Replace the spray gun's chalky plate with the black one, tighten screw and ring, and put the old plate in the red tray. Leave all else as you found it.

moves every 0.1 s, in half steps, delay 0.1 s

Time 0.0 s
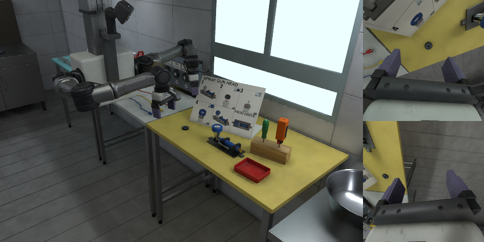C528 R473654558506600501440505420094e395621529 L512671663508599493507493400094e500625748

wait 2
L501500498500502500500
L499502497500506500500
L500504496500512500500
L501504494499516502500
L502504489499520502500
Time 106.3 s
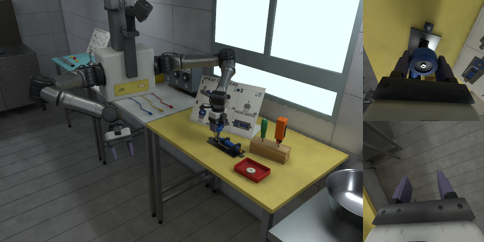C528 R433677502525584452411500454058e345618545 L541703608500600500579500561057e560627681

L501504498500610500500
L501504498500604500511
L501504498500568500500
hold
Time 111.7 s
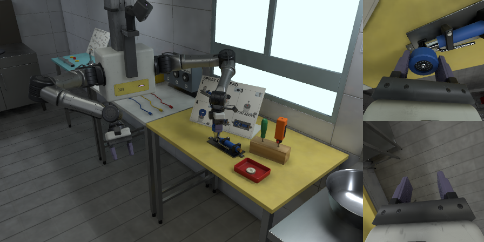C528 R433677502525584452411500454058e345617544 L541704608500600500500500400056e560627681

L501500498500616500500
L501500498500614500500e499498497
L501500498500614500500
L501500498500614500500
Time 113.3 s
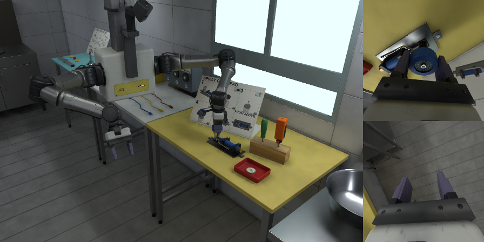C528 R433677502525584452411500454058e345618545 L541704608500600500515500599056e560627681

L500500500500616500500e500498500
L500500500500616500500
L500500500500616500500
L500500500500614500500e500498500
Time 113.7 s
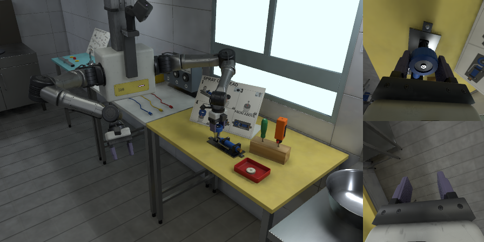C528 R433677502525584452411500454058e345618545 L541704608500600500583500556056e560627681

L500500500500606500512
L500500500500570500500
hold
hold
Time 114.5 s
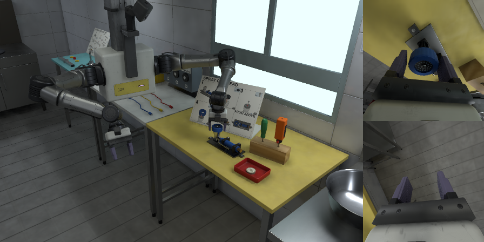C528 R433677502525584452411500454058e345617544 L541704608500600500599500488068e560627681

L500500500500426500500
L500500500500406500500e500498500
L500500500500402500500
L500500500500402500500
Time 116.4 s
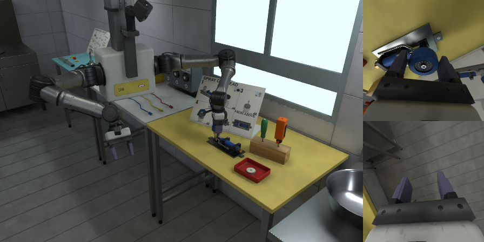C528 R433677502525584452411500454058e345618544 L541704608500600500495500600068e560627681

hold
hold
hold
L501500498500508500500
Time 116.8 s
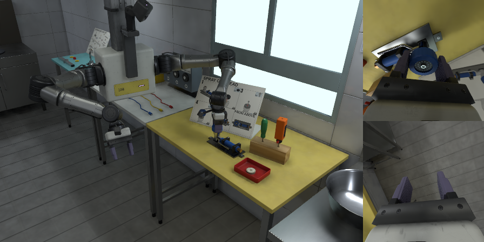C528 R433677502525584452411500454058e345618544 L541704608500600501495499600057e560627681

L501500498500540500500e500496500
L501500498500574500500
L501500498500594500500e500496500
L501500498500598500500
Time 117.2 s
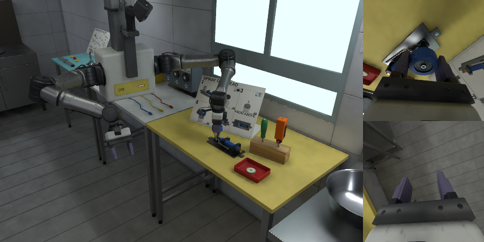C528 R433677502525584452411500454058e345618544 L541704608500600501538499593057e560627681

L501500498500598500500
L501500498499592502500e500500500
L501500498500574500500
L501500498500552500500
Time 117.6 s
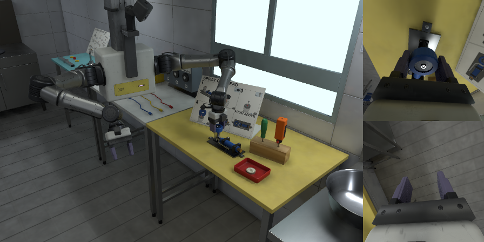C528 R433677502525584452411500454058e345617544 L541704608500600500582499557057e560627681

L501500498499542502500
L501500498500540500500
L501500498500540500500
L501500498500540500500e500498500
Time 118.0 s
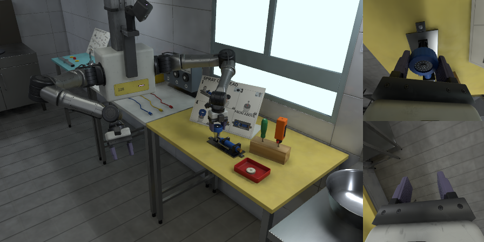C528 R433677502525584452411500454058e345617544 L541704608500600500596499529057e560627681

L500500500500542500500
L500500500500494500500
L500500500500482500500
hold
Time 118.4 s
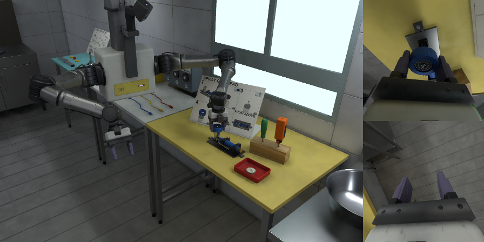C528 R433677502525584452411500454058e345617544 L541704607500600500597500522056e560627681

hold
hold
L500500500500510500500
L500500500500522500522
L502500501500520500500
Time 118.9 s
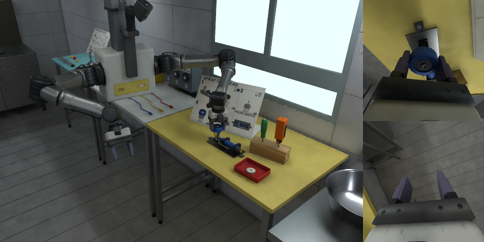C528 R433677502525584452411500454058e345617544 L541704607500600500598500521056e560627681

hold
hold
hold
hold
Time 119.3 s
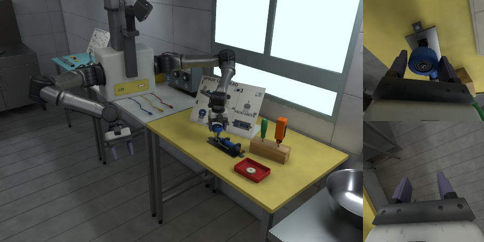C528 R433677502525584452411500454058e345617544 L541704608500600500599500514072e560628681

L498496499
L498482499
L500464500
L500444500497496498500
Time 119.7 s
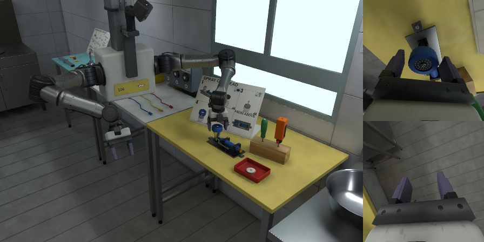C528 R433677502525584452411500454058e345617544 L541703607500600500599500513078e560627681

L500428500491488495500
L497424501480474490500e499474539
L497430501470460484500
L498440503464452482500
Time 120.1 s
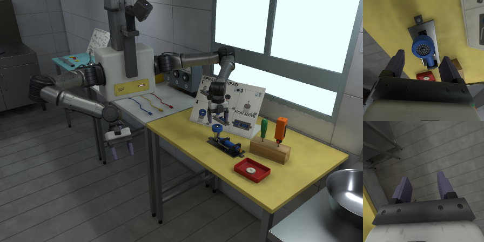C528 R433677502525584452411500454058e345617544 L541689607504600493598497522078e560623687

L498448503464452482500
L499460502470460484500
L500470500479472489500
L500484500487486494500
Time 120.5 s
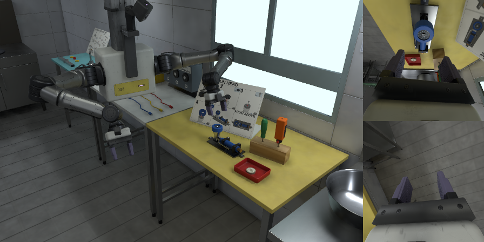C528 R433677502525584452411500454058e345617544 L541678608522594474585495553078e560621695

hold
L500500500
hold
hold
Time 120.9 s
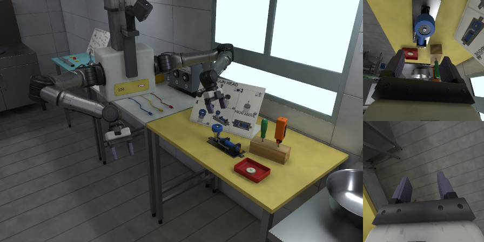C528 R433677502525584452411500454058e345617544 L541676608527592470581496558078e560622697

hold
hold
hold
hold
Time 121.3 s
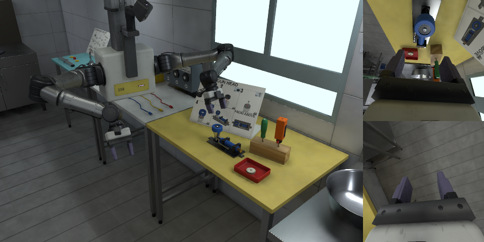C528 R433677502525584452411500454058e345617544 L541676608527592470581496558078e560622697

hold
hold
hold
hold
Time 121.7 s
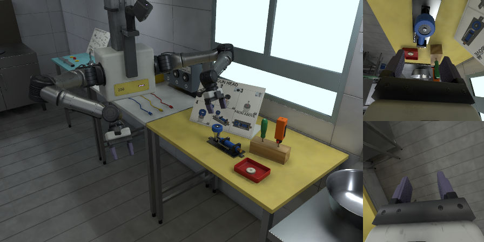C528 R433677502525584452411500454058e345617544 L541676608527592470581496558078e560622696

done
